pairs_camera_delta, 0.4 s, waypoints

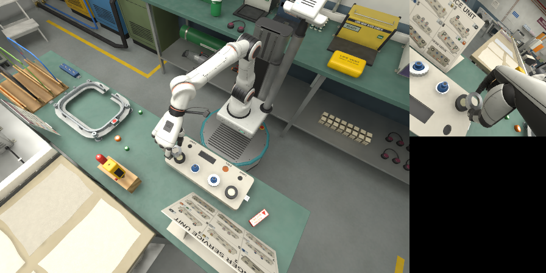R -135 61 883, -2 49 87, -50 75 -43, 30, tips 21 31 177, 22 100 178, 9 64 89, -14 60 80, -31 59 72. Base. Camera 926, 1 -49 -87

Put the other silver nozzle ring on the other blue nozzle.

position x=+74 y=+40 z=-29 rotation rx=-0.3 ry=-1.8 rz=-4.3 grip=-16 thumb thumb_x=+1 thumb_y=+17 thumb_z=-3 index index_x=+2 index_y=-16 index_z=-3 middle middle_x=+0 middle_y=+0 middle_z=+0 ring ring_x=+0 ring_y=+0 ring_z=+0 little little_x=+1 little_y=-1 little_z=+0 | base forward=+0 left=+0 turn_left=+0.0
